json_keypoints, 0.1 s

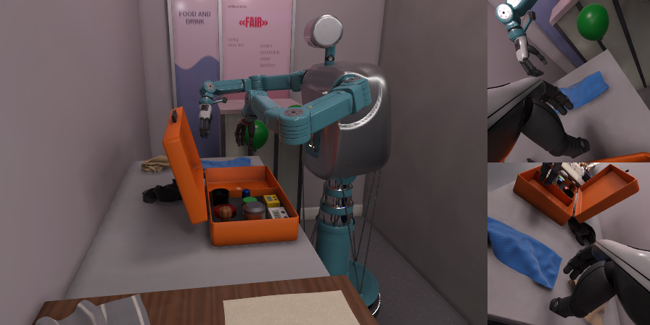R 559 -265 933, 0 0 -100, 29 96 0, 46, tips 15 16 125, 21 77 125, 4 77 125. L 415 23 952, 0 0 -100, -34 94 0, 55, tips 15 -12 125, 21 -82 126, 4 -82 126. Base. Camera 620 1407 1340, -13 -94 -31, -99 14 0
{"right": {"points": [558.6, -265.1, 1053.0, 549.6, -297.0, 933.0, 568.4, -233.7, 933.0], "thumb": [14.8, 16.2, 124.6], "index": [21.2, 77.4, 125.3], "middle": [4.2, 77.3, 125.4]}, "left": {"points": [414.4, 23.2, 1072.2, 402.2, 58.1, 952.0, 427.6, -12.5, 952.3], "thumb": [15.1, -11.9, 124.7], "index": [21.2, -81.8, 125.5], "middle": [4.4, -82.1, 125.7]}, "base": [0.0, 0.0, 0.000]}

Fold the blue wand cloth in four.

{"right": {"points": [558.0, -255.9, 1050.0, 542.5, -293.5, 930.1, 574.3, -218.9, 930.0], "thumb": [14.8, 8.2, 124.6], "index": [21.2, 85.1, 125.3], "middle": [4.2, 85.0, 125.3]}, "left": {"points": [414.3, 22.9, 1072.2, 402.2, 57.7, 952.0, 427.3, -12.5, 952.3], "thumb": [15.2, -11.4, 124.3], "index": [21.4, -81.7, 125.6], "middle": [4.2, -82.3, 125.8]}, "base": [0.0, 0.3, 0.000]}
